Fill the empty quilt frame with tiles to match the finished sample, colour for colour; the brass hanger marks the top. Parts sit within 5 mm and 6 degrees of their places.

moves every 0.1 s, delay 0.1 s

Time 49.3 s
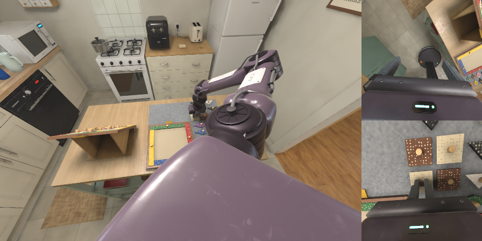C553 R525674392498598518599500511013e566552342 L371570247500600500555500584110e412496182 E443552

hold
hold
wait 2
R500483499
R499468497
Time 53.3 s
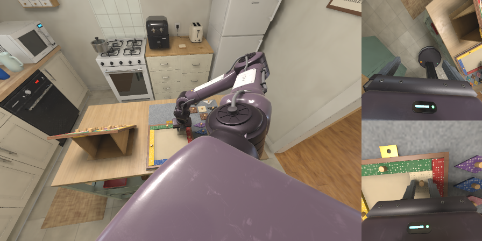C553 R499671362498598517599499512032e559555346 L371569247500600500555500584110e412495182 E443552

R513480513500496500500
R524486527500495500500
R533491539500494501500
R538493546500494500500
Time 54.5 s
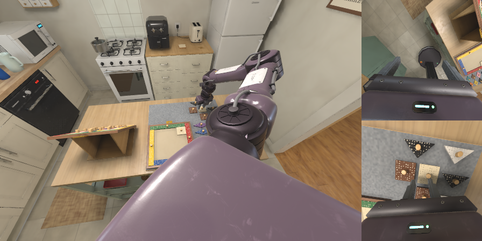C553 R538667410494599516594501535032e566552342 L371569247500600500555500584110e411496182 E443552

R507502506
R502499501
hold
hold
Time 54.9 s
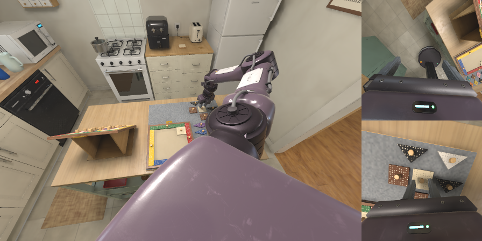C553 R540668413494599516593500536032e564553344 L371569246500600500555500584110e412496181 E443552

R500508498
R500516498500499500476
R500513499
R501505499
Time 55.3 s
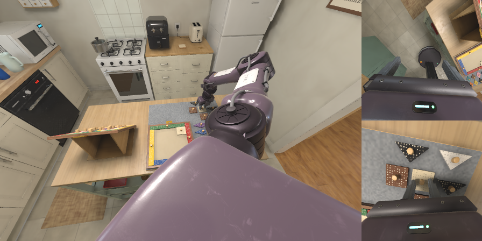C553 R540673413493599516593500537032e562555345 L371569247500600500555500584110e411496182 E443552

R501501498
R500499498
hold
hold
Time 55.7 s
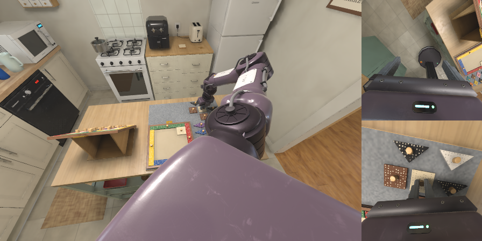C553 R541674413494599516593500537013e561555345 L371569247500600500555500584110e412496182 E443552

hold
hold
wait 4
R499482499
R497468497
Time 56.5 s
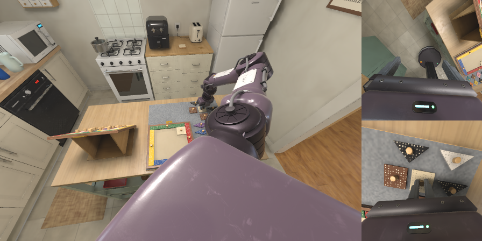C553 R540674413494599516593500537013e561555345 L371569247500600500555500584110e412496182 E443552

R488473487
R474485477
R461491471
R455493467
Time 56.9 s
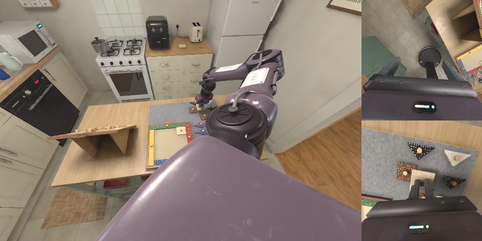C553 R534663408493598516593500537013e567551342 L371569246500600500555500584110e411496182 E443552

R453494466
R453495465
R454496464
R454497464
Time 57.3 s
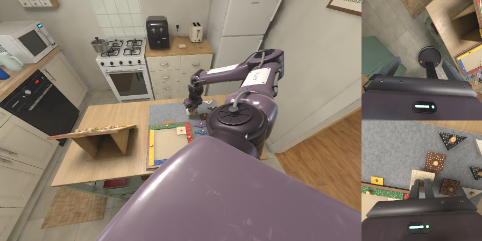C553 R513661394494598516593500537013e566551342 L371570247500600500555500584110e412496182 E443552

R454498464
R453499465
R453502465e468508516
R453503465e463508515
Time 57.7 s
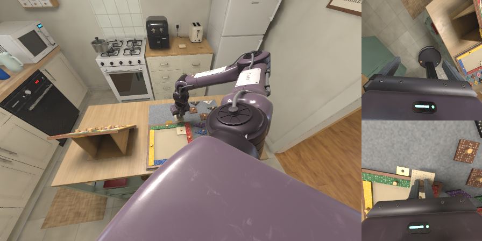C553 R493661379493598516593500537013e559554347 L371569247500600500555500584110e412496182 E443552

R453502466e459508514
R456504464
R460504469
R468506474
